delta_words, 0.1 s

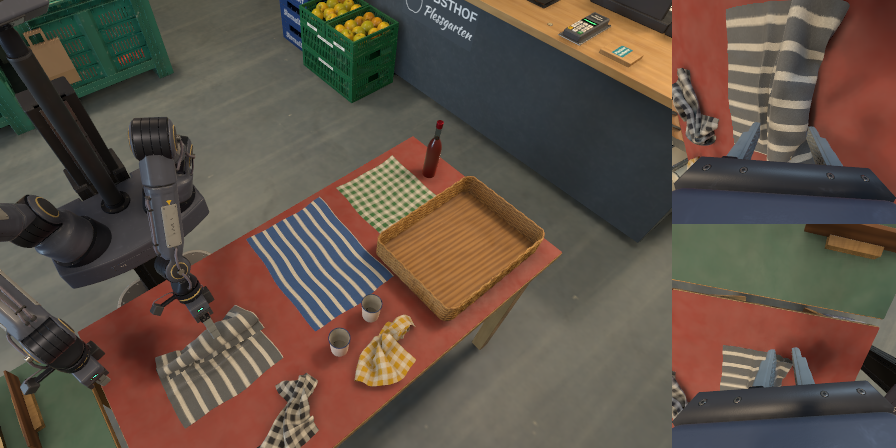R -565 1044 330, 0 100 0, -80 0 60, 22. L -357 1144 497, 25 92 -31, -57 40 72, 66. Base. Camera 1216, -1 80 59, 100 1 0

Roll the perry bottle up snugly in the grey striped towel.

R right 0 L right 2 down 11 near 5 tipaway 0 close 1 B500500500
